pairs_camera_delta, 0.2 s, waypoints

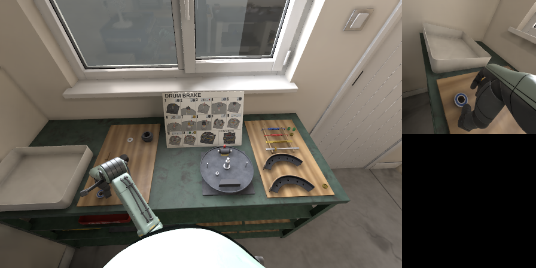R -438 244 774, -19 78 59, -70 -53 48, 29, tips 22 23 129, 22 90 130, 8 53 90, -13 48 80. Base. Head -14 48. Camera 778, 0 -67 -74

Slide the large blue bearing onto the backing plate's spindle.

position x=-5 y=+13 z=+5 rotation rx=-0.1 ry=+0.0 rz=+0.1 grip=+1 thumb thumb_x=+0 thumb_y=+0 thumb_z=+0 index index_x=+0 index_y=+0 index_z=+0 middle middle_x=+0 middle_y=+0 middle_z=+0 ring ring_x=+0 ring_y=+0 ring_z=+0 | base forward=+0 left=+0 turn_left=+0.0
